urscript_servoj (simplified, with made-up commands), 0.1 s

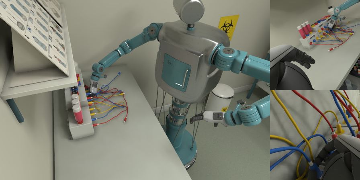R joints 19 53 -26 80 65 -38 -71, 508 -451 31, 39 -41 -83, 51 84 -17, 1, tips 18 35 106, 19 57 108, 6 45 62. L joints 85 103 -95 122 133 -53 -48, 291 328 250, -18 -34 -92, -64 75 -15, 96, tips 15 12 123, 21 -106 124, 4 -106 125. Torso joints 373. Base. Camera 957 577 978, -51 -58 -64, -75 66 0
right: servoj([0.3283, 0.9211, -0.4454, 1.3916, 1.1355, -0.6688, -1.2444])
right: rq_move(251)
right: set_thumb([0.018, 0.035, 0.106])
right: set_index([0.019, 0.057, 0.108])
right: set_middle([0.006, 0.045, 0.062])
left: servoj([1.4896, 1.8049, -1.6662, 2.1247, 2.3259, -0.9283, -0.8319])
left: rq_move(0)
left: set_thumb([0.015, 0.012, 0.123])
left: set_index([0.021, -0.106, 0.124])
left: set_middle([0.004, -0.106, 0.125])
set_torso([0.373])
set_base([0.000, 0.000, 0.0000])

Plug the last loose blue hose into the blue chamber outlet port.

right: servoj([0.3409, 0.9162, -0.4464, 1.3786, 1.1380, -0.6694, -1.2533])
right: rq_move(255)
right: set_thumb([0.019, 0.050, 0.098])
right: set_index([0.022, 0.043, 0.099])
left: servoj([1.4894, 1.8015, -1.6662, 2.1224, 2.3255, -0.9280, -0.8306])
